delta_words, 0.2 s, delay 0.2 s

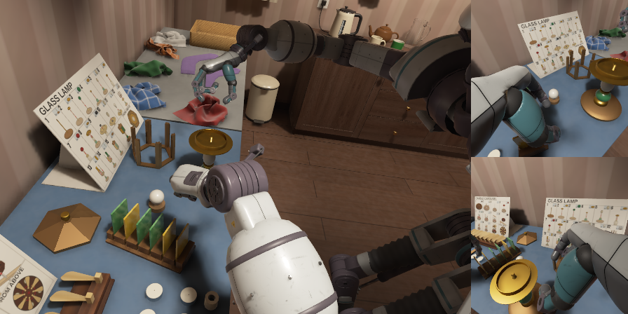R -3 481 896, 4 79 -61, -99 -2 -10, 35, tips 23 20 143, 23 97 144, 9 54 93. L -11 558 544, 16 90 40, 92 1 -39, 27, tips 22 -25 153, 22 -91 155, 9 -55 92. Base. Camera 1481, 8 61 79, 99 -14 0

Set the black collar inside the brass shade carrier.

R left 2 down 52 away 80 tipaway 5 ccw 1 tipleft 1 close 12t501508490i502491491m500500499 L down 1 tipaway 0 open 1t500500500i500500500m500500500 B500500500
